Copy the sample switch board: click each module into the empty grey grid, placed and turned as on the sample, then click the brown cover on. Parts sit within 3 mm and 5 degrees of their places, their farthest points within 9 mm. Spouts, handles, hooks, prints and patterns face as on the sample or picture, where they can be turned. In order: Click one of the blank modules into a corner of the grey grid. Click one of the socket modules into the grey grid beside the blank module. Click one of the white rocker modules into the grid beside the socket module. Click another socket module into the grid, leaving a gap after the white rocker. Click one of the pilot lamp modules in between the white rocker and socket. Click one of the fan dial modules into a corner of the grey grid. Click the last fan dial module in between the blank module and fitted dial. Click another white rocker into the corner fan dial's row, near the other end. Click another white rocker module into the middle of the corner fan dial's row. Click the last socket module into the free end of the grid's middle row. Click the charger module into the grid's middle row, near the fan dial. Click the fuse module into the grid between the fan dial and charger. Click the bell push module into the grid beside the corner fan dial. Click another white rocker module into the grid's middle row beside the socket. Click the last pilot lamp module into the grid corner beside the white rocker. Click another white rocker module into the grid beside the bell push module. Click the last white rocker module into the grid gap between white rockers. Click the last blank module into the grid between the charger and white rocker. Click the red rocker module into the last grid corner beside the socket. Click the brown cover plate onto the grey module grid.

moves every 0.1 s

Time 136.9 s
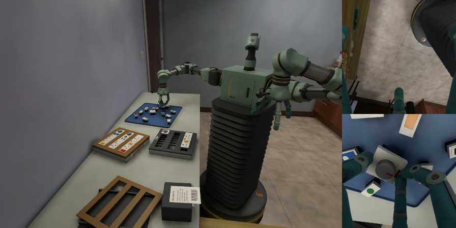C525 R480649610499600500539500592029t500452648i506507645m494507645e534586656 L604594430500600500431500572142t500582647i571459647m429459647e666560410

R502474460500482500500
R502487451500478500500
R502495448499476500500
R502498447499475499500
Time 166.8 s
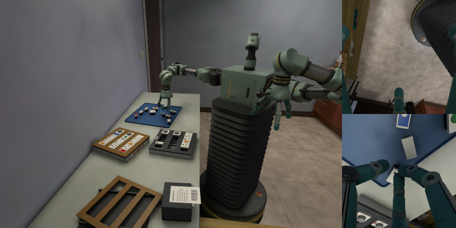C525 R488643573500600500600500500012t500475646i506504647m492505647e509584638 L604594430500600500431500572142t500582647i571459647m429459647e667560410

R508499574500494500500
R508499574501494500500
R508498574501494500500
R508498575501495500500
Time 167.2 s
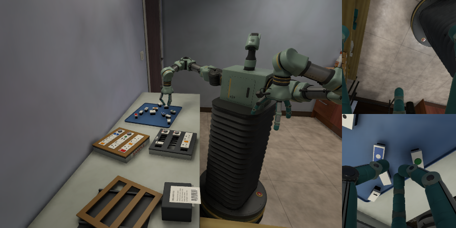C525 R489643597500600500600500507012t500475646i506504647m492505647e528576652 L604594430500600500431500572142t500582647i571459647m429459647e667560410

R508499574500495500500
R509504573500495500500e551484518
R508511568500494500500e543491514
R507519552e528499509
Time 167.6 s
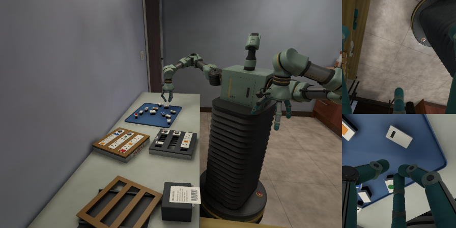C525 R491645620500600499599500513012t500475646i506504647m492505647e545570659 L604594430500600500431500572142t500582647i571459647m429459647e667560410

R504523534e514504505
R503518517
hold
hold
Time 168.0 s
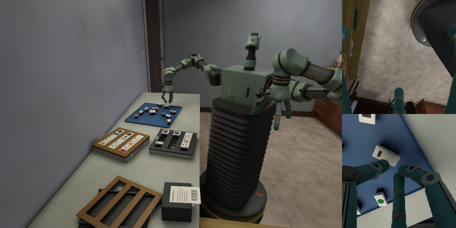C525 R492651626500600500599500514012t500475646i506504647m492505647e549571661 L604594430500600500431500572142t500582647i571459647m429459647e666560410

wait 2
R501499500
hold
R501499499
R501499499
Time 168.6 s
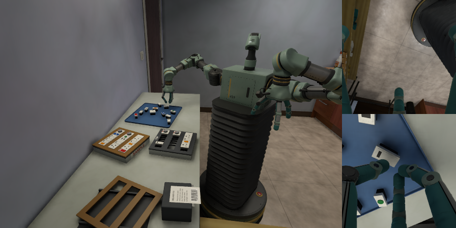C525 R492651626500600500599500514012t500475646i506504647m492505647e549571661 L604594430500600500431500572142t500582647i571459647m429459647e666560410

hold
hold
hold
Rt500485501i504502500m498501500
Rt500480502i504502499
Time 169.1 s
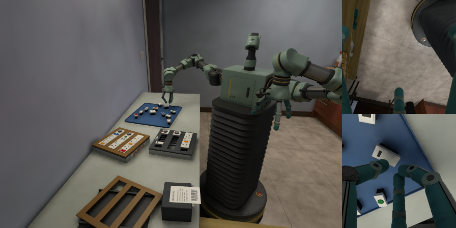C525 R492651626500600500599500514014t500472647i506504647m492505647e549571661 L604594430500600500431500572142t500582647i571459647m429459647e667560410

Rt500480502
Rt500481500
Rt500483498
hold
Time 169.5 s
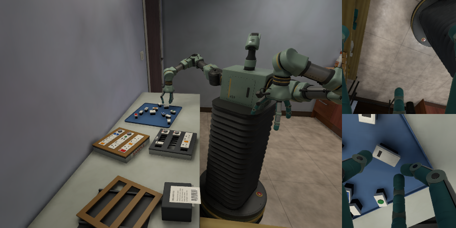C525 R492651626500600500599500514035t500446648i510506646m490506647e549571661 L604594430500600500431500572142t500582647i571459647m429459647e667560410

hold
hold
hold
R502508500
R502517500
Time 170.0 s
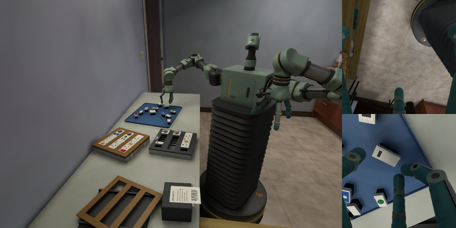C525 R492651626500600500599500514039t500440646i510506646m490506647e549571661 L604594430500600500431500572142t500582647i571459647m429459647e667560410

R502523500
R501522500
R501515500
hold
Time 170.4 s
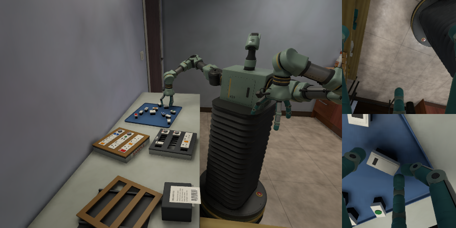C525 R492658626500600500599500514039t500440646i510506646m490506647e547573660 L604594430500600500431500572142t500582647i571459647m429459647e667560410

hold
hold
hold
Rt500521500i489493493m510494493
hold
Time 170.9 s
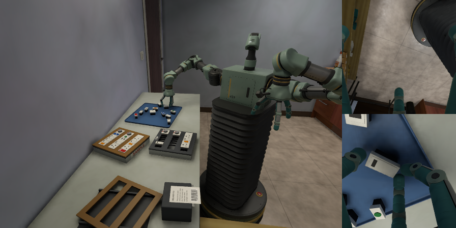C525 R492659626500600500599500514034t500444647i508505645m492505646e547574660 L604594430500600500431500572142t500582647i571459647m429459647e667560410

Rt500520500i490494493m510494494
Rt500523497i488491491m512492491
Rt500524495
Rt500523495i489490491m512490491
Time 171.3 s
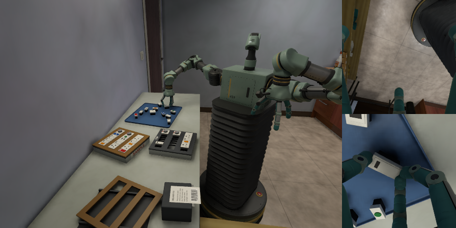C525 R492659626500600500599500514028t500451648i505506644m494506645e547574660 L604594430500600500431500572142t500582647i571459647m429459647e667560410

Rt500522496i489489491
Ri491490493
Rm510489492
hold
hold
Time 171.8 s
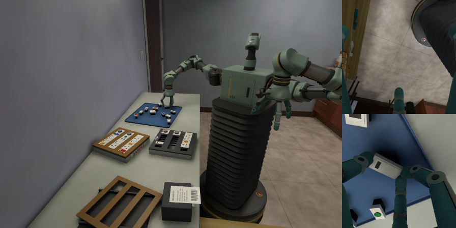C525 R492659626500600500599500514029t500452647i506507644m494507645e547574660 L604594430500600500431500572142t500582647i571459647m429459647e667560410

R501485500
R501471498e506493501
R499457492
R497452481500501501500
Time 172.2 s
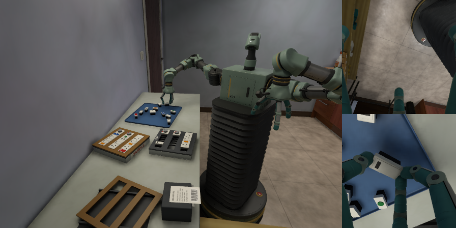C525 R492651624500600500599500514029t500452647i506507644m494507645e548572661 L604594430500600500431500572142t500582647i571459647m429459647e666560410

R492461464501503501500
R488475448501504500500
R485488436500505500500e450513483
R484495431500506500500
